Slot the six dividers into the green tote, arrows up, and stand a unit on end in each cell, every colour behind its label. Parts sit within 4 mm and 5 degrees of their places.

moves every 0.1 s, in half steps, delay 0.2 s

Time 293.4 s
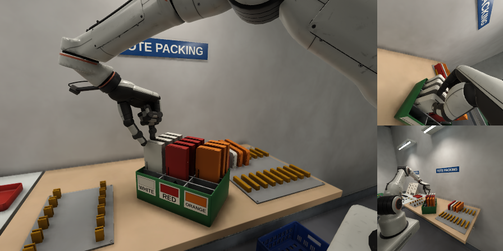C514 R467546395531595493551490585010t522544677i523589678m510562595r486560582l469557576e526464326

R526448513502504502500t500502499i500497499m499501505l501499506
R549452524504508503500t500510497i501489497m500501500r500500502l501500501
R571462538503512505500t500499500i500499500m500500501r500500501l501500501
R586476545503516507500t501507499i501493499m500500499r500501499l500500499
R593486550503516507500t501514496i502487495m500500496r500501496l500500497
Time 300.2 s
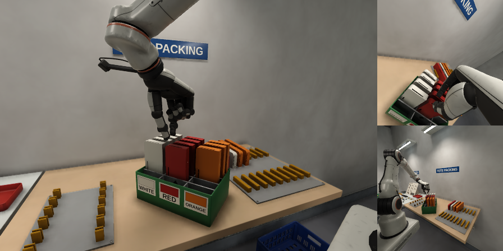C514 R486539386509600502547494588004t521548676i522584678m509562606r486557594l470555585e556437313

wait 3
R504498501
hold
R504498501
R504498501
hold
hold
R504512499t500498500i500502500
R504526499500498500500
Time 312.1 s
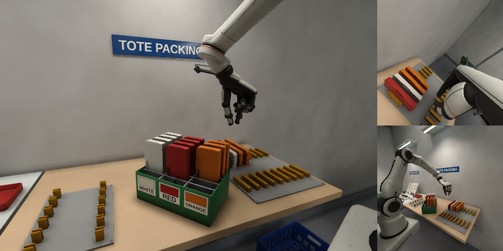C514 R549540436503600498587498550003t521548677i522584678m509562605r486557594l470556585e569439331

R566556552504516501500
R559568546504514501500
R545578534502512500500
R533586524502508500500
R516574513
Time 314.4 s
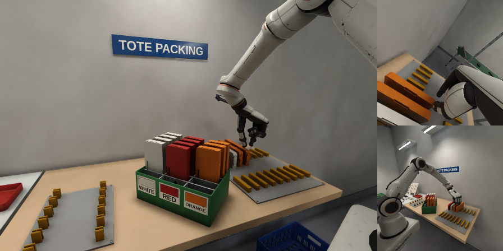C514 R570571453501600500594499533004t521548677i522585678m509562606r486557594l470556585e570454354

R503522496i500501500
R502520498
R500518498
R500516498
R500508498500498500500
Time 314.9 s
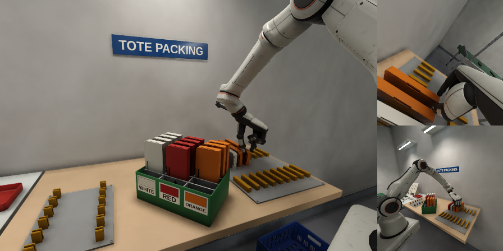C514 R571579454501600500594499533009t521545677i522588678m509562606r486557594l470556585e569457357

R500502498
hold
Rt500503500i500497500
Rt500506500i500495500
Ri500495500
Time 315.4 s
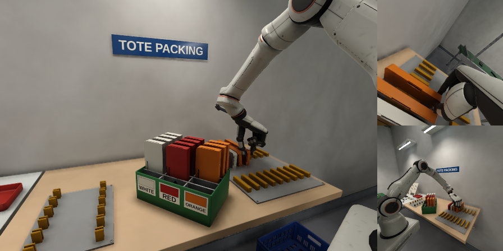C514 R571581454501600500594499534009t521545677i522588678m509562606r486557594l470556585e569458358

Rt500502499i500498499
Rt501506498i501494498m500500497r500501497l500500498
Rm500499495r500500496l501500496
Rt501507498i501494498r500500496l501501496
Rm500500495r500500496l501501496
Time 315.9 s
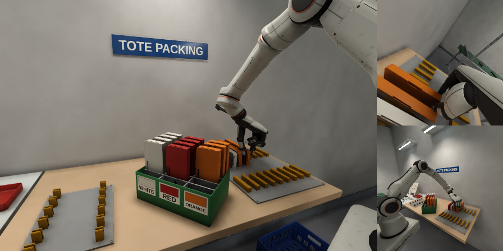C514 R571581454501600500594499534005t521547677i522585678m509562604r486557592l470556583e569458358

R500492498502500500500m500500495r500500496l501501497
R500468500506500501500m500500496r500501496l500501497
R499442504508500503500m500500496r500501496l500501497
R496420513512500504500
R489410527513500504500m500501497r499501498l500501498
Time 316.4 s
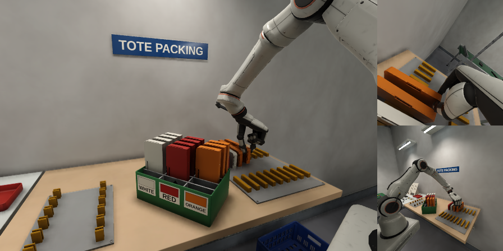C514 R571579454501600502594499534004t521547677i522585678m509562597r486557586l470557578e569456357

R483412544515500507500
R478424557515500507500m500501498r499502498
R474442569513500504500
R471454576513500504500
R472468572513500504500
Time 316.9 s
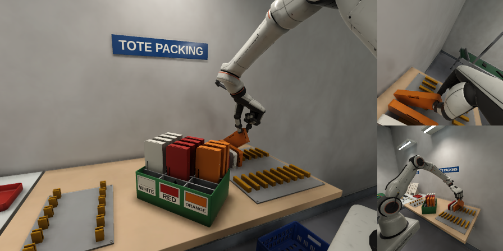C514 R566555466495599516594499534005t521547677i522585678m509563593r486559582l469559575e571450351

R478472561512500504500
R485456540510500504500
R492438521
R497434508
R497446504
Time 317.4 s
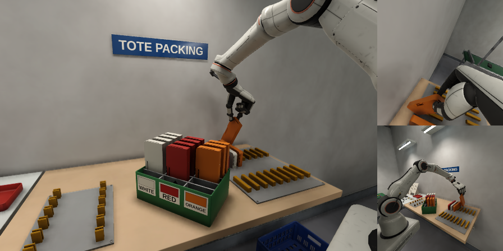C514 R560545483492597524594499533005t521547677i522585678m509563592r485560582l469559575e569458358

R500470500
R500490498
hold
hold
R499470496t501509498i501491498
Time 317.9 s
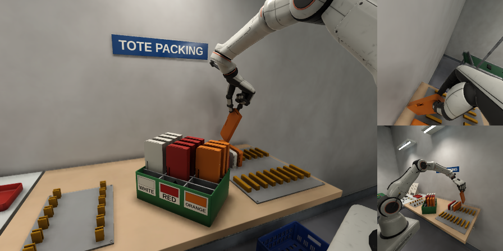C514 R559536484492597525594499533005t521547677i522585678m509563592r485560582l469559575e569456357

R497440491500498500500t502517495i503484495m500500501r500500501
R491414478498496498500t503526491i504475491m499500500r500501500
R484410463497494495500t503526491i504474490m500500498r500501499l500500499
R474410449495490495500r500501498l500500498
R470418438493490495500m500501498r500501498l500501498
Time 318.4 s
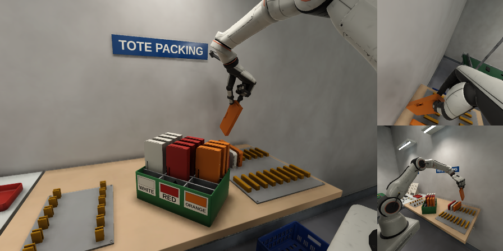C514 R558525482492597524594499535004t521549676i523585678m509563593r486560582l469559575e569453354

R465428429491488492500m500501498r500501498
R462438423491486492500
R459446418489486492500
R458452414489486490500
R456458412489484490500
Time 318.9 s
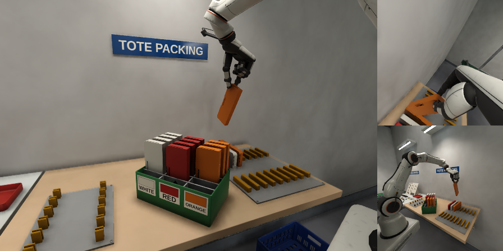C514 R549503463496598517589495546004t521549676i522584678m509564589r486561580l468560572e569444341

R456464412487484492500
R456468412487484492500
R454472409488484490500
R455474407488484490500
R455478407487484492500
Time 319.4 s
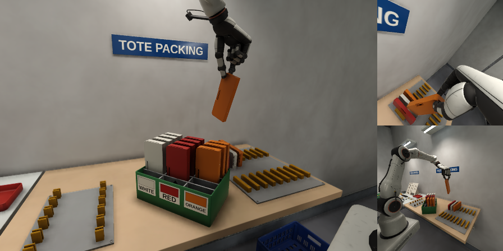C514 R537492439503600508580492559004t521549676i522584678m510564589r486561580l468560572e570436326

R455480407487484492500
R455482407488482490500
R455484407486482489500
R455488405486484489500
R453492405487484492500
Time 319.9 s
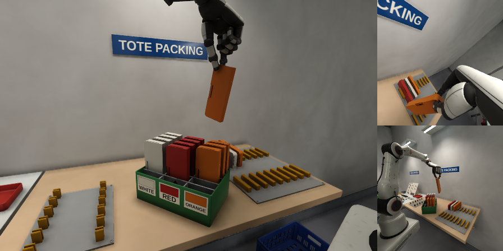C514 R525487413512599500569491572004t521549676i522584678m510564589r486561580l468560572e572433315

R453498405487484492500
R455504407488484490500
R456514412488484490500
R462532423487486492500
R471544440489490494500
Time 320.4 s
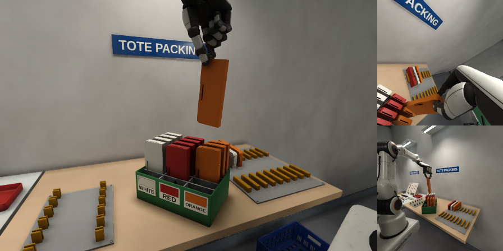C514 R512486387522597494556493583004t521549676i522584678m510564589r486561580l468560572e572431308

R484548465492494497500
R494542485
R501526496
hold
hold
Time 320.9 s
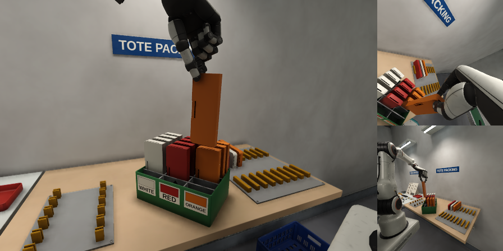C514 R507497376527596490550495586004t521549676i522584678m510564589r486561580l468560572e570432306

R504498499
hold
hold
R502498500
hold
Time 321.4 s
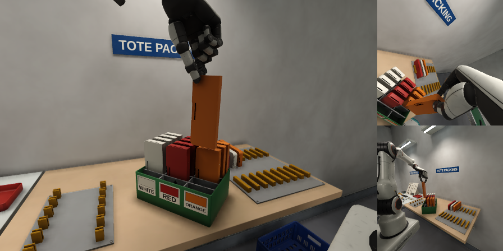C514 R507497376526596489550496586004t521549676i522584678m510564589r486561580l468560572e570432306

R504498501
R504498503
hold
R504498501
hold
hold
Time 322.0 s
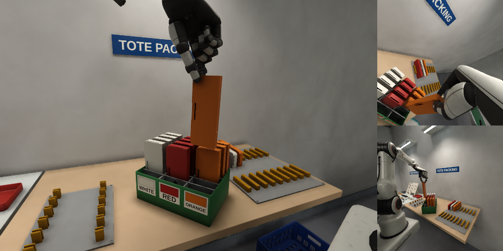C514 R507497376526596489550496586004t521549676i522584678m510564589r486561580l468560572e570432306

R499514494503498496500
R496530489505498495500
R494538487505498495500
R496542487505498495500
R499556492
R502570498
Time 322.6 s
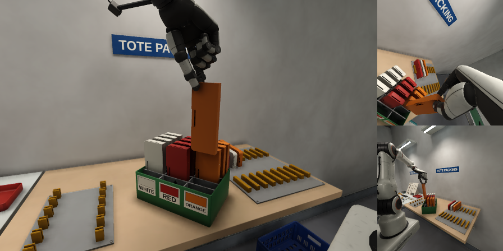C514 R506503375529595492549492587004t521549676i522584678m510564589r486561580l468560572e569432306

R502572500500500500500
R502566500
R502548498
R504534499
R504524501
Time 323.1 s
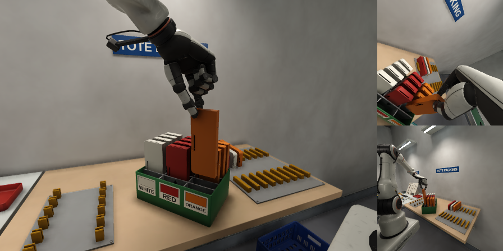C514 R506521374532595494548489587004t521549676i522584678m510564589r486561580l468560572e565433307

R504520501
R502512500
hold
hold
R502498498
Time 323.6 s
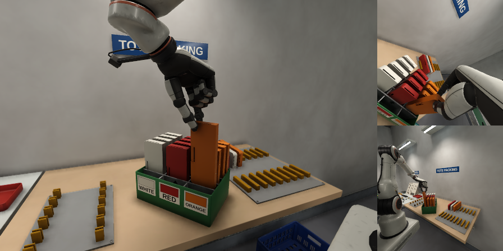C514 R506529374531595494548489587004t521549676i522584678m510564589r486561580l468560572e563434308

hold
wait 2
R502518500
R502538500
R502552500
R502552500
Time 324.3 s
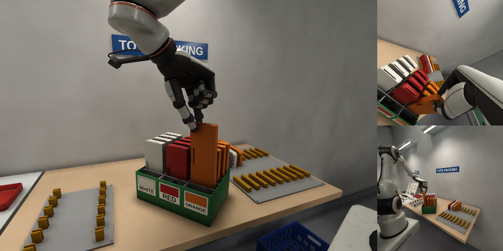C514 R506529374531595494548489587004t521549676i522584678m510564589r486561580l468560572e562434308

R502548500
R502540500
R502532498
R502528498
R502520500
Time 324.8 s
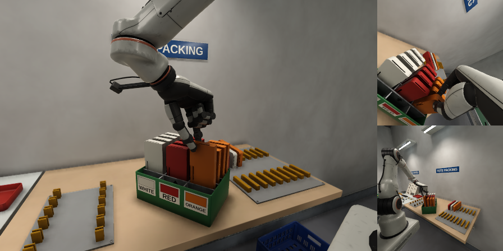C514 R506543374532595494548489587004t521549676i522584678m510564589r486561580l468560572e557436311

R502514500
R504508501
R504504499
R502500500
hold
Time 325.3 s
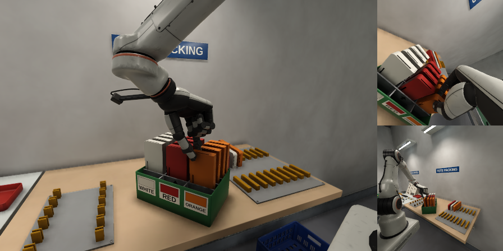C514 R506550374532595494548489587004t521549676i522584678m510564589r486561580l468560572e555438312

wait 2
R502500498t501513496i502487496
Rt501500500i500499500
R502498498t500499500i500501500
hold
R502500498
Rt500500499i500500499
R500498498t500497500i499503500
Ri499503500
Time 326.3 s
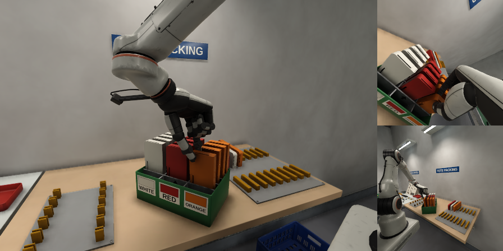C514 R506550374531595494548489587007t521546677i522586678m510564589r486561580l468560572e555438311

hold
hold
hold
hold
R502496498i500499500
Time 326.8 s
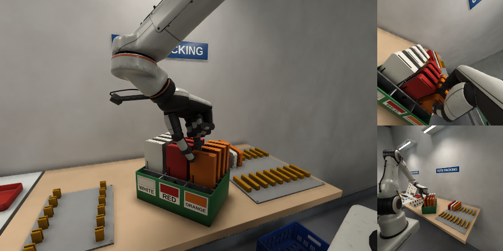C514 R505550373531595494548489587012t521544677i522589678m510564589r486561580l468560572e554438311

R502490498
R504486501m500498506r500497504l501497503
R505486505i500501500m500499506r500498504l500498504
R507488507m499499511r500497509l501498508
R507490505m499500506r500500506l501500505
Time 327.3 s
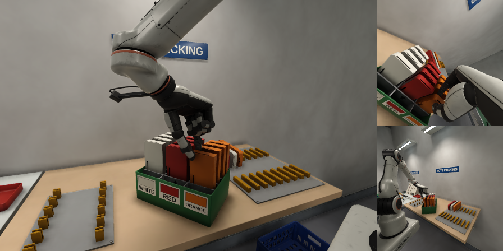C514 R505548373531595494548489587011t521544677i522589678m510563592r486559582l469558574e555437311

R506480503m499501505r500499503l501500503
R504460503i500499500m500500503r500500503l500500502
R510448512502504502500t500505500i500495500m500499506r500499505l501499504
R524450526502508502500i500494500
R539460547503512505500t501506498i501494498m500500501r500500502
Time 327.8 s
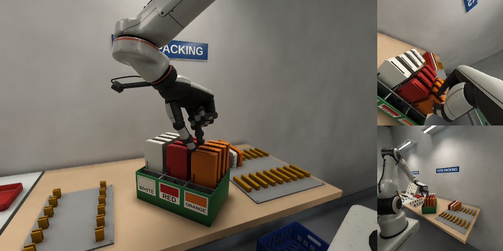C514 R506541375531595494549489587011t521544677i522590678m509562602r486558590l469557581e558436310

R552474565505516507500t500501500i500498500m500501500r500500501
R562486577505520507500
R566494580505522507500m500500501
R563502582507522507500
R564506580507522507500
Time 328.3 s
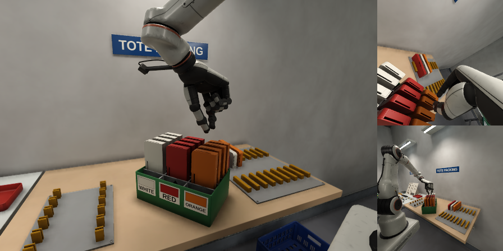C514 R518534391524597493562490578004t521548677i522584678m509562605r486557594l470556584e565434313

R563508582507520507500
R565508582509520508500
R564510580509522508500
R564514580509522508500
R562518579507520507500
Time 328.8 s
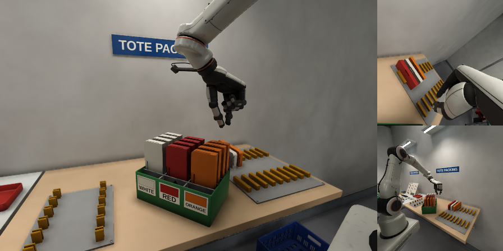C514 R535536414515599494577492563004t521548677i522584678m509562606r486557594l470556584e567435321

R562524577507520507500
R560532575509520508500
R557540572509520508500
R552552565507518507500
R547566559505516505500
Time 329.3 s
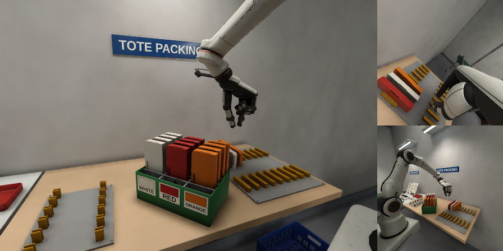C514 R551543436506600497589496546004t521548677i522584678m509562606r486557594l470556584e568440334

R537576547506512503500
R527586533506510503500
R515582519506506503500
R507566507
R500538500
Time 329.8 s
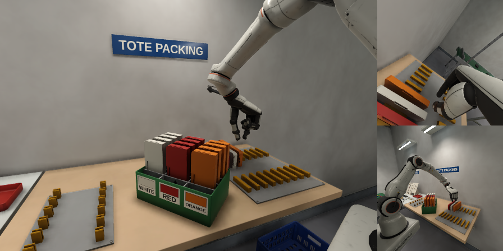C514 R561563450501600499594499534004t521548677i522584678m509562606r486557594l470556584e567450349

R500516498
hold
hold
R498498498
hold
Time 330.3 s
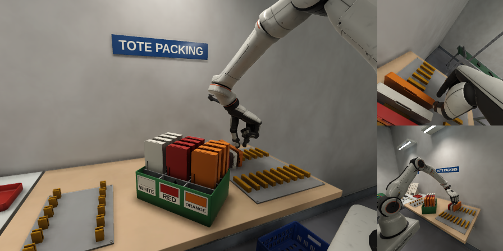C514 R562570450501600500594499534004t521548677i522584678m509562606r486557594l470556584e566453352

hold
R499498496
hold
hold
hold
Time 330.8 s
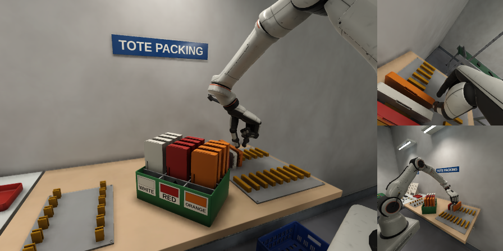C514 R561570450501600501594499534004t521548677i522584678m509562606r486557594l470556584e566453352

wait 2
R502514500t500496500i499504500
R504528501500502500500
R504530501t500497500
R504526499i500502500
R504522499
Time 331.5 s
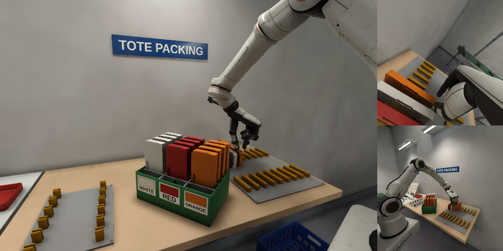C514 R561574450501600500594499534008t521545677i522587678m509562606r486557594l470556584e566455354

R502520498
R500518498
R500516498
R500508498t501500500
hold
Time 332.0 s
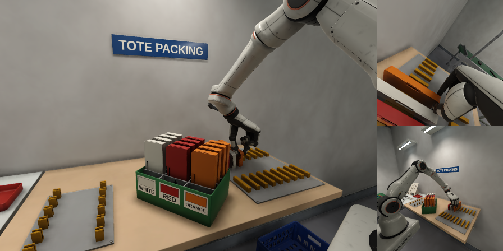C514 R562580450501600500594499533009t521544677i522588678m509562606r486557594l470556584e565457356

hold
Rt500503500i500497500
Rt500505500i501495500
Ri501494500
Rt500501499i500498499
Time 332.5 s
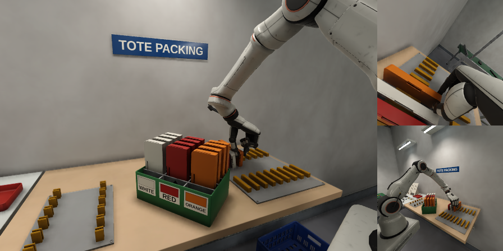C514 R562581450501600500594499533007t522546677i522587678m509562606r486557594l470556584e565458357

Rt500505498i500495498m500500497r500500498l500500498
Rt500507498i500494498m500499495r500500496l500500496
Rr500500496l501500496
Rm500500495r500500496l501501496
R500494498m500500495r500500496l501501497
